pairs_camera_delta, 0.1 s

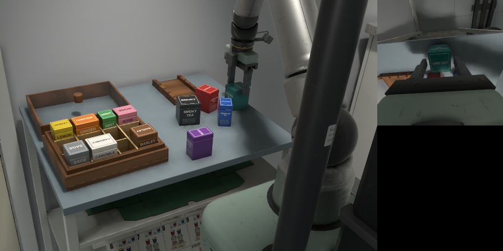R 154 -124 1321, -4 86 50, 48 46 -75, 68. Base. Camera 620, 4 -86 -50

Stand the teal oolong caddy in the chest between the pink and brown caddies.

position x=-1 y=+5 z=+2 | base forward=+0 left=+0 turn_left=+0.0
